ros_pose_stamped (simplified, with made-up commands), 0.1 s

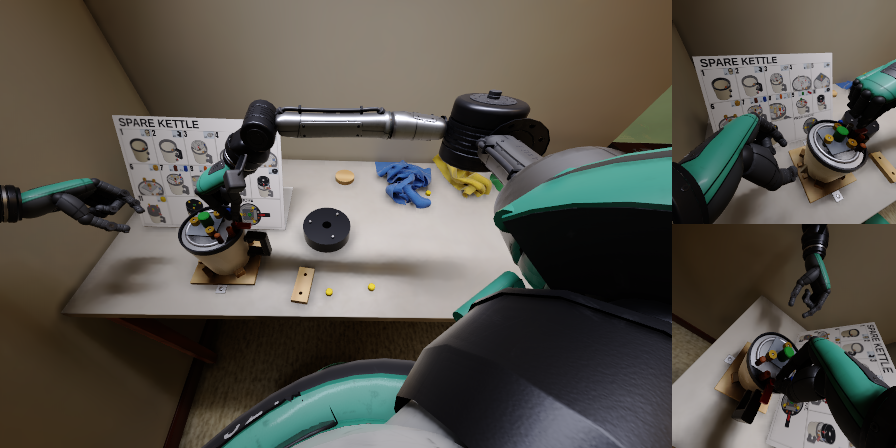R 484 -36 185, 0 0 -100, 55 84 0, 0, tips 15 39 125, 17 50 125, 7 44 68, -10 41 61, -22 40 55. L 573 140 192, -36 -53 -77, -82 57 -1, 20, tips 15 -22 125, 15 -71 125, 6 -43 74, -10 -40 66, -21 -39 60. Base. Head -32 48. Camera 91 -42 567, 52 -35 -77, -53 -85 3
right_pose: {position: {x: 0.4845, y: -0.0357, z: 0.1848}, orientation: {x: -0.285, y: -0.959, z: 0.001, w: 0.001}}
right_gripper: {position: 0.0000}
right_thumb: {thumb_x: 0.0148, thumb_y: 0.0394, thumb_z: 0.1247}
right_index: {index_x: 0.0167, index_y: 0.0505, index_z: 0.1253}
right_middle: {middle_x: 0.0066, middle_y: 0.0437, middle_z: 0.0683}
right_ring: {ring_x: -0.0099, ring_y: 0.0408, ring_z: 0.0611}
right_little: {little_x: -0.0216, little_y: 0.0400, little_z: 0.0551}
left_pose: {position: {x: 0.5726, y: 0.1402, z: 0.1917}, orientation: {x: 0.432, y: -0.834, z: 0.161, w: 0.302}}
left_gripper: {position: 0.0199}
left_thumb: {thumb_x: 0.0146, thumb_y: -0.0225, thumb_z: 0.1247}
left_index: {index_x: 0.0151, index_y: -0.0714, index_z: 0.1254}
left_middle: {middle_x: 0.0062, middle_y: -0.0435, middle_z: 0.0740}
left_ring: {ring_x: -0.0098, ring_y: -0.0403, ring_z: 0.0661}
left_little: {little_x: -0.0210, little_y: -0.0392, little_z: 0.0599}
base: {forward: 0.0000, left: 0.0000, turn_left: 0.000}
head: {pan: -0.558, tilt: 0.838}

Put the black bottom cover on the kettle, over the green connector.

right_pose: {position: {x: 0.4848, y: -0.0356, z: 0.1852}, orientation: {x: -0.284, y: -0.959, z: 0.001, w: 0.001}}
right_thumb: {thumb_x: 0.0158, thumb_y: 0.0449, thumb_z: 0.1232}
right_index: {index_x: 0.0174, index_y: 0.0453, index_z: 0.1241}
right_middle: {middle_x: 0.0065, middle_y: 0.0437, middle_z: 0.0689}
right_ring: {ring_x: -0.0099, ring_y: 0.0408, ring_z: 0.0607}
right_little: {little_x: -0.0214, little_y: 0.0402, little_z: 0.0549}
left_pose: {position: {x: 0.5728, y: 0.1403, z: 0.1912}, orientation: {x: 0.432, y: -0.834, z: 0.161, w: 0.302}}
left_gripper: {position: 0.0198}
left_index: {index_x: 0.0149, index_y: -0.0711, index_z: 0.1253}
left_middle: {middle_x: 0.0061, middle_y: -0.0436, middle_z: 0.0738}
left_ring: {ring_x: -0.0098, ring_y: -0.0402, ring_z: 0.0655}
left_little: {little_x: -0.0216, little_y: -0.0392, little_z: 0.0603}
